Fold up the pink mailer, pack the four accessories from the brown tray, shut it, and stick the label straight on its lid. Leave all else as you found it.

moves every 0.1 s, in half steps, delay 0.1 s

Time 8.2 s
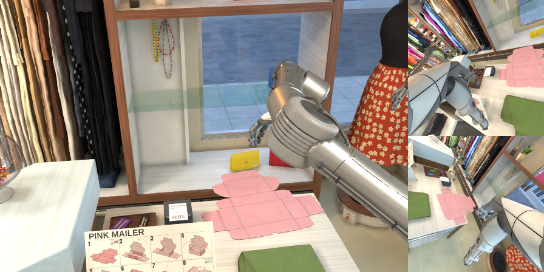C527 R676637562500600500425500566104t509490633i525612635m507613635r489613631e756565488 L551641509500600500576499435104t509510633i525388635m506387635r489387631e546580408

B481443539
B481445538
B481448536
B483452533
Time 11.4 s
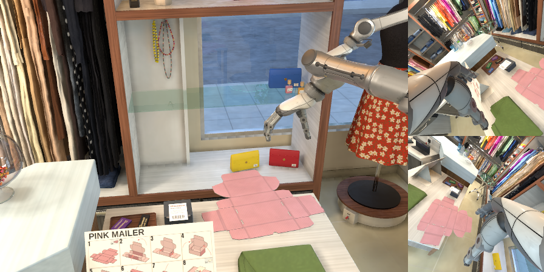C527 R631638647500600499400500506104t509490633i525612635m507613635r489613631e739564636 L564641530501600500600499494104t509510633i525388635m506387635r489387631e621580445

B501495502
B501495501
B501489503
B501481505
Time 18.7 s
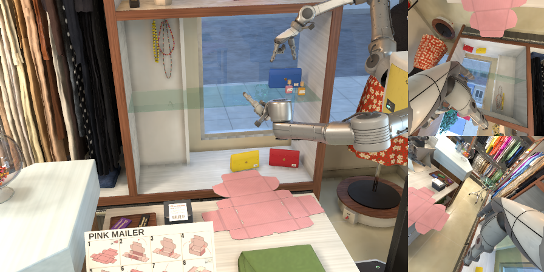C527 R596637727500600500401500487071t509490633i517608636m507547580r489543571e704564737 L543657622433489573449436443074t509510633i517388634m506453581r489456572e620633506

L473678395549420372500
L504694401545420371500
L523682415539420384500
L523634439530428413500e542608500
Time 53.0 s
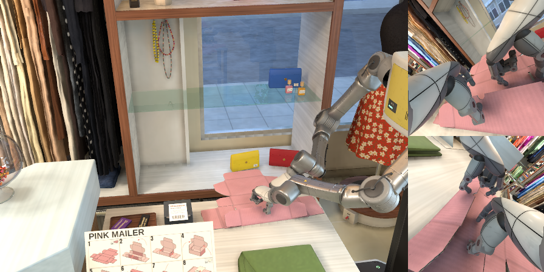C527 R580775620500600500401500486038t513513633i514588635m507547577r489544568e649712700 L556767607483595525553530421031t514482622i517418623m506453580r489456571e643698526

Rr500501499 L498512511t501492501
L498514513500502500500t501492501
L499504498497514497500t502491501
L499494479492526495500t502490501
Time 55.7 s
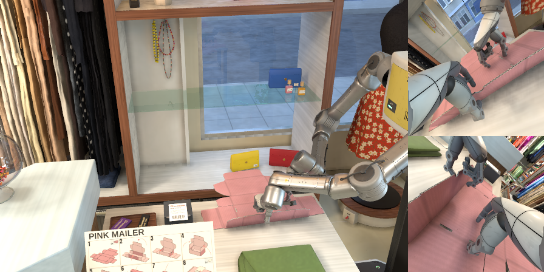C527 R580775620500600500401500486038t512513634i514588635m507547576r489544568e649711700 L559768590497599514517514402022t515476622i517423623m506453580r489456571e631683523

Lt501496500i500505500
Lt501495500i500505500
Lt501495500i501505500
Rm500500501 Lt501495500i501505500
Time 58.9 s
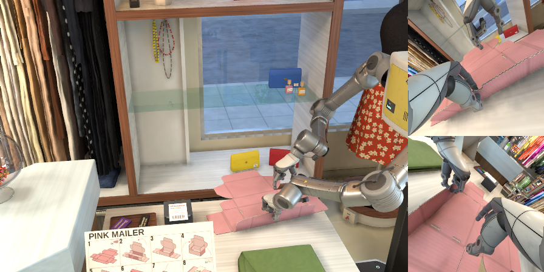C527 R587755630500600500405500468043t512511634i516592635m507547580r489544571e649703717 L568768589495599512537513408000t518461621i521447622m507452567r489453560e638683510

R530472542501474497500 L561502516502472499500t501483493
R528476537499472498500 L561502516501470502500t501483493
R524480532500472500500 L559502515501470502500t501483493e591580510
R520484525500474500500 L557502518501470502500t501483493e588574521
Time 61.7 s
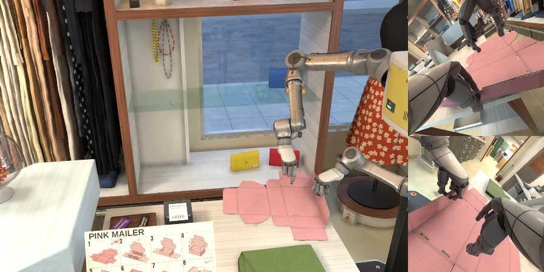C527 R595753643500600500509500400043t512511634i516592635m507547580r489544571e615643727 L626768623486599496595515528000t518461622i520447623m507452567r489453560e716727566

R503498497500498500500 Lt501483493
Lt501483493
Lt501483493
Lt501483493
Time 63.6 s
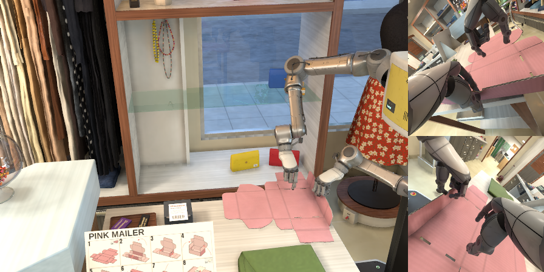C527 R596759638500600500511500401040t512512634i516588636m507547581r489543571e614650722 L626768621487599494590514542000t518462622i521447622m507452567r489453560e713727568

R505520479 L502502470499488498500t502482493e476504475
R505520479 L502502465499492498500t502482493e476504468
R503520480 L503502467499494498500t502482493e487502475
R502510489 L503502480500496500500t502482493e496500489
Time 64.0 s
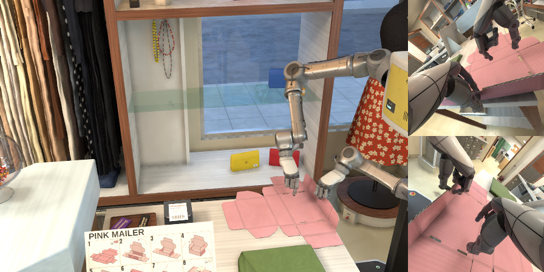C527 R597764633500600501511501401038t512513634i517588636m507547581r489543572e613655719 L627768616488599493586514550000t518462622i521447622m507452567r489453560e709728562

R504502494 Lt502482493e497500499
Lt502482493
Lt502482493
Lt502482493
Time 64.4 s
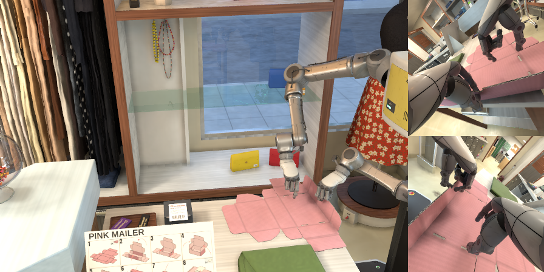C527 R597766632500600500511500401038t512513634i517588636m507547581r489543572e613657718 L627768613487599493585514551000t518462622i521447622m507452567r489453560e709728560

R503502497 Lt502487495i502513491
R504528492 Lt500495499i500505498
R503552486500504500500 Lt500501500i500499500
R502550489 L501502497
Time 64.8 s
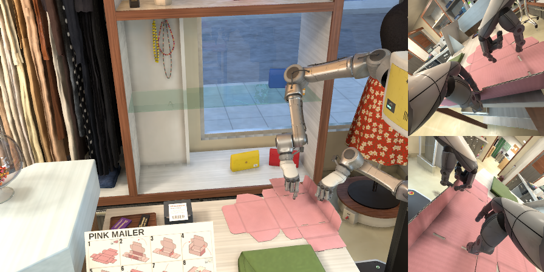C527 R597769631500600500511500401038t512513634i517588636m507547581r489543572e613659717 L627768613487599493585514551000t518462622i521447622m507452567r489453560e709728560

R503534497 Lt500501500
R503522501 Li500499501
R501528504i499503500 Lt500503500i500497501
Ri499504501 Lt499507500i499490501m500501504r500501503
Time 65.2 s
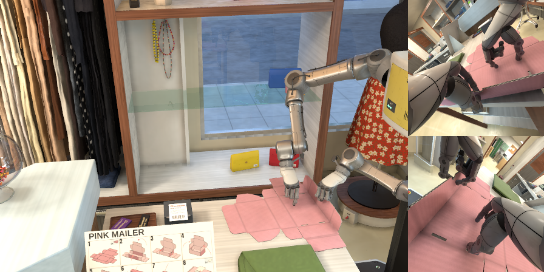C527 R597775630500600498509498400037t512513634i517586635m507547581r489543572e613664714 L627768613488599493585514551000t517464622i521446623m507452567r489453560e709727560

Ri499505501 L497496499t498511500i498485500m500501506r500503506
L497480499t498511500i497484500m500500507r500503507
Ri499506501 L499462498t498511500i497486500m500500507r500502507
Ri499507501 L501452496t498510503i498488500m500500506
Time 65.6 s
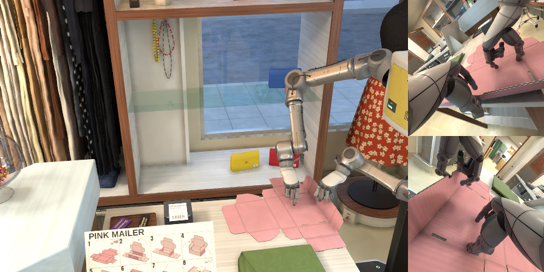C527 R597775629500600497509497400038t512512634i517585634m507547581r489543572e613664713 L627766613488599493585514551016t516474622i519431623m507453573r489456566e708728561

Rt500502500 L504452492499504498500t498510506i499489501r500500503
Ri499508502 L508464480501518496500t497511509i499490505m500500502
R501526504i499509502 L514480467501530496500t497512508i499490508m500500501r500500501e503504433
L515492460501534496500t498511506i500490510m500500501
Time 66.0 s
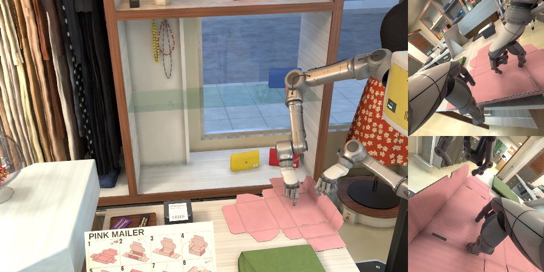C527 R597775630500600497509497400038t512513634i517586635m507547581r489543572e613664713 L628757612489599494588513546037t513487628i517416625m507453579r489456571e709728559

Ri499510501 L515498460502534495500t498508502i500490507
L516500462502536495500t499505500i500493503
Ri498512500 L516502462502536495500
Rt500502500 L516502462502536495500t500501500e500484411
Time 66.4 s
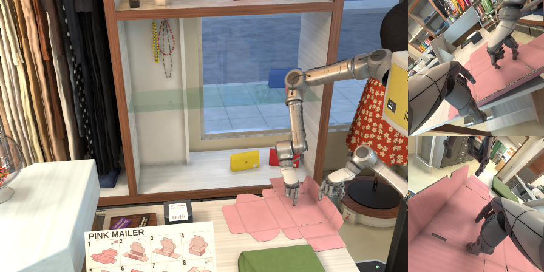C527 R597775630500600496509496401037t512512634i517585636m507547581r489543572e613663713 L632756604491600497597509521055t511499634i516403635m507453580r489457571e711727540

Ri498513500 L516500462502536495500t500499500e495480408
Ri499513500 L515500460502534495500t500498500e493476411
L515502460502534495500t500497500
Ri499514500 L516502462502536495500
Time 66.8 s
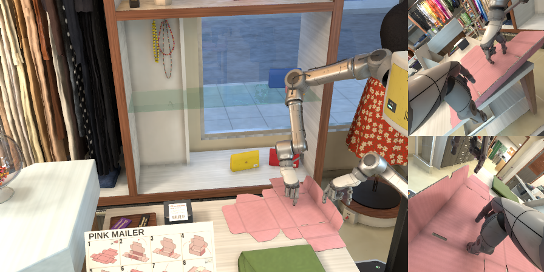C527 R597775630500600497510497401037t512513634i516586635m507547581r489543572e612663713 L636756596494600501600506494055t511499634i516401635m507453580r489457571e711723521

L516500462502536495500
Ri498515500 L515500460502534495500
L514502461502534495500
Ri498516500 L514502463502536493500
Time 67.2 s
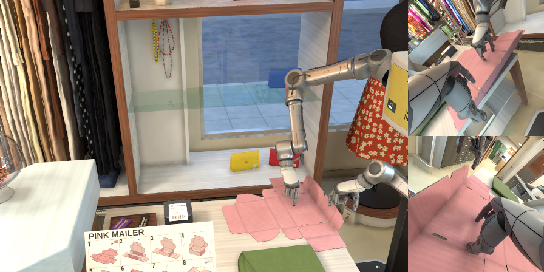C527 R597775630500600497510497401037t512513634i516586635m507547581r489543572e612663713 L640757588498600503594503467054t511497634i516401635m507453580r489457571e709715502

Rt500501501 L516502462504536492500e469436420
Ri498517500 L516502462504536494500
L514502461502536495500
Ri498518499 L516502462502534493500
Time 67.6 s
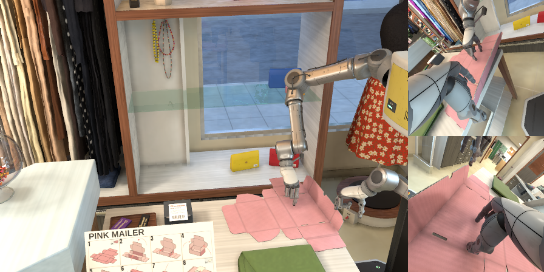C527 R597775630500600497510497401037t512514634i516586636m507547581r489543572e612663713 L644757580503600504582500442054t511497634i516401635m507453580r489457571e703702485

L514502463502534493500
Rt500500499i499519498 L514502463502536493500
Ri499519498 L514502463502536493500
Ri499519498 L514502463504536492500
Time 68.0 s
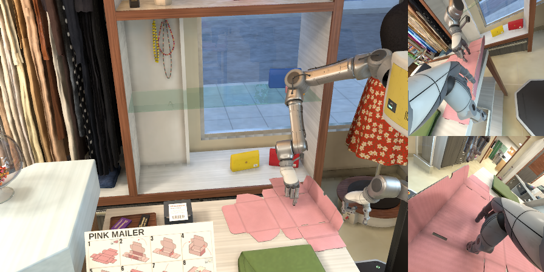C527 R597775630500600497510497401037t513514634i516587636m507547581r489543572e612663713 L648757572508600503563497423054t511497634i516401635m507453580r489457571e696687474

Ri498519499 L513502466504532494500
Ri498519499 L509502478501520496500
Ri498520499 L503502490
hold
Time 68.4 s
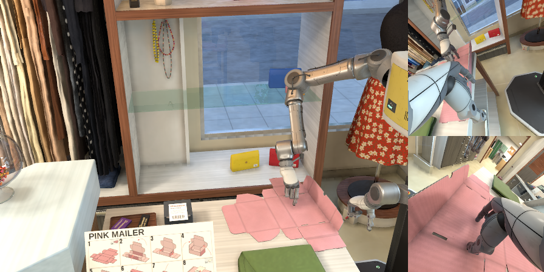C527 R597775630500600497510497400037t513514634i517587635m507547581r489543572e613663713 L651758566511599502545497411054t511497634i516401635m507453580r489457571e688674467

hold
R503526503504500501500i498520499 L501492502498492513500
R503528508502500499500i498521499 L500488506496488525500
L497518510496490518500
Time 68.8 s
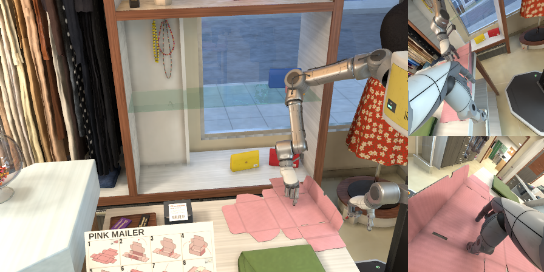C527 R597775630500600496510496401037t513514633i516588635m507547581r489543572e613663714 L651757565508600502546498411054t511497634i516401635m507453580r489457571e691675467

Ri501495501 L488552513
Ri501484501 L474550511
Rt500512500i502481503m500500498r500500498 L464528507
Rt502530496i503464501m500500496r500500497 L456506501
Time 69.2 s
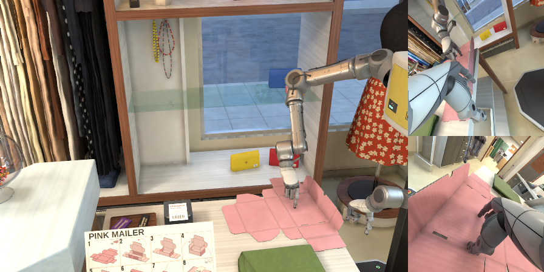C527 R597776630500600499509499400046t513514633i515606634m507547581r489543572e612663713 L648764567500600500550500414054t511497634i516401635m507453580r489457571e696684472

R505524507t504545488i505448495r500500497 L449492501
Rt504544487m500500497r500500497 L444488510e447490506
Rt504542487m500500497r500500497 L440488522e440498515
Rt503538489i504467495m500500497r500500497 L445490535i500498500e443510525
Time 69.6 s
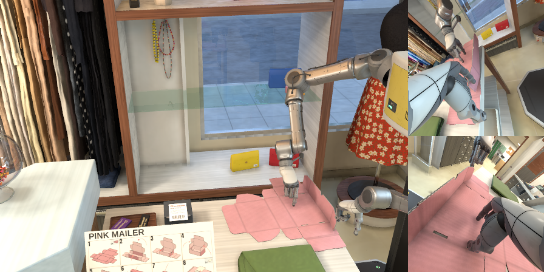C527 R596775631500600496509496400035t513518634i515590636m507547577r489543568e612662714 L637764568500600500550500413053t511497634i516403635m507453580r489457571e686683473

Rt502530493i503482498m500500497r500500497 L455494546i500497500e450520533
Rt501521496i501496500m500500497r500501497 L472500557i500496500e461532540
Rt500512498i501506501m500500497r500501497 L489504564e473540544
Rt500508499i501511501m500500497r500501497 L503508563i500496499
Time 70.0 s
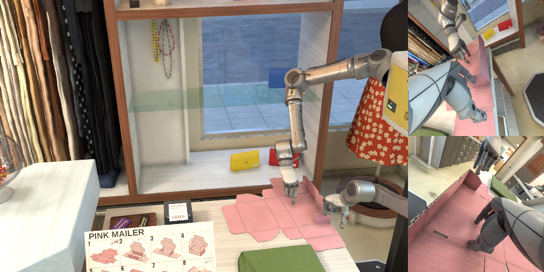C527 R596775631500600495508495400029t513518634i516579635m507547573r489544564e612662714 L628763578501600500550500414053t511497634i516403636m507453580r489457571e675687480

Rt500504499i501514501m500500497r500501497 L519514557
Rt499502500i500516502m500501498 L532516546
Rt499500500i500517501m500501500r500501500 L535514532
Rt499498500i500518501m500500502r500500502 L522508513
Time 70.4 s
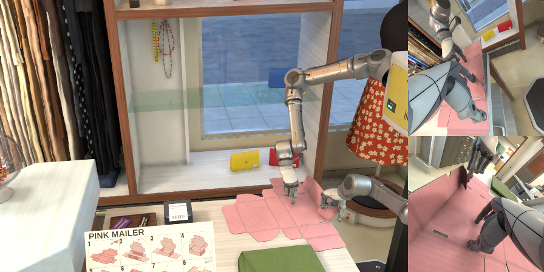C527 R596775631500600495509495400029t513518633i516580635m507547569r489545561e612662714 L631766591501600500550500414054t511497634i516400635m507453580r489457571e675697489

Ri500519500m500500504r500500504 L507502502i501500500
Rt499497501i500520501m500499504r500499504
Ri500521501m500500504r500499504
Rm500500503r500499503 L497496497t500498500i500503500
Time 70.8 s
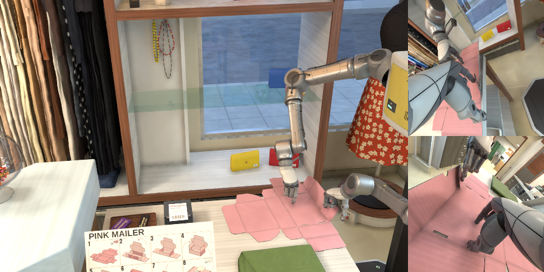C527 R596775631500600495509495400030t513517633i516579635m507547573r489545564e612662714 L634766593500600500550500414054t511497634i516400635m507453580r489457571e677699490

Rt499497500i500508500m500500503r500499503 L484470486t501495499i500507499
L472442474t502492495i500510495
Rt500501500m500500502r500500502 L467426463502498499500t503490492i500511492
Rt501510500 L466422453503494501500t503490490i500510490
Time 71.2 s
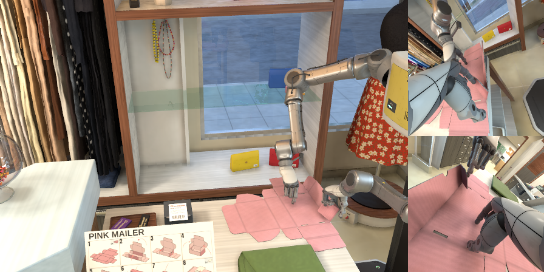C527 R596775631500600496509496400030t513517633i516579634m507547576r489544568e612662713 L631760590500600500550500414045t512491632i517408633m507453580r489457571e674695487

L449444446506484504500t502490493i500510494
Rm500500501 L430474442508476505500t502491496i500504497
L415502448506478506500i500503499e503482484
Rt501508500 L410520456506484504500t500497500
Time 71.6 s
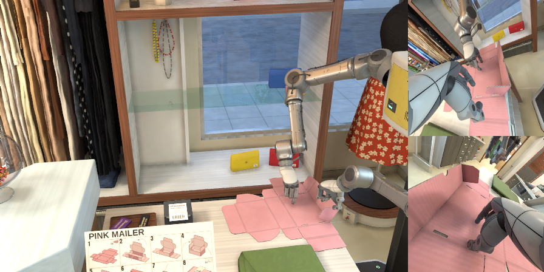C527 R596775631500600497509497400029t513519634i516581634m507547578r489544569e612663714 L619748579497600504560505420026t515478622i517420624m507453580r489457571e674685479

L406532464505490502500t498500504i501509498m500500499r500500499
L406538468504494505500t499507502i500501500m500500501r500500501
Rr500500501 L407542472504494505500t500503499i500501501m500500501
L414548474t500500497m500500501r500500501
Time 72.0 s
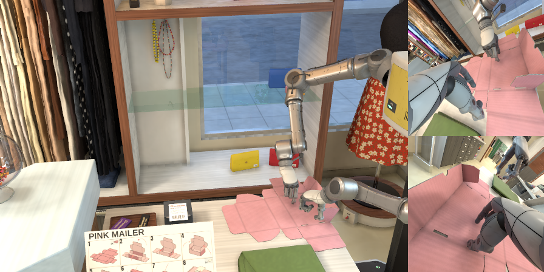C527 R596775631500600497509497400029t513519634i516581634m507547578r489544569e613663714 L599754570494600508566510425023t515478625i517425622m507453580r489457571e669683480

L438566480501496504500t501497498
L464580488t501496500
L486556497t501491499i502509497m500500498r500500498
L498520501t500499500i500500499m500500499r500500499
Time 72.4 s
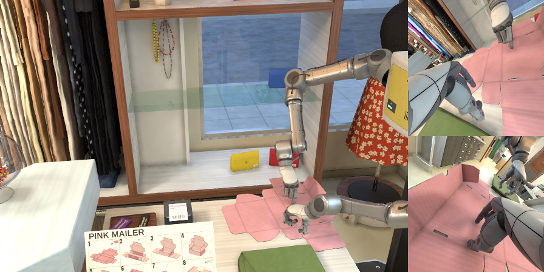C527 R596775631500600498509498400029t513519634i516581634m507547578r489544570e613663714 L585767566492599509568512428023t515477622i517424624m507453581r489457572e663687486

Lt500499500i500498500
Lt500502500m500500501r500500501
hold
hold
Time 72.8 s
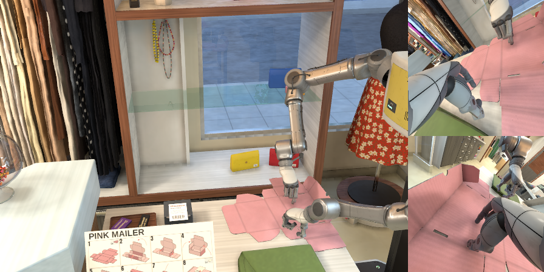C527 R596775631500600498509498400029t513519634i516581634m507547578r489544570e613663714 L585770566492599509568512428020t516474622i517424623m507453580r489457571e663688487

hold
L498502501
hold
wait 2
L499530498
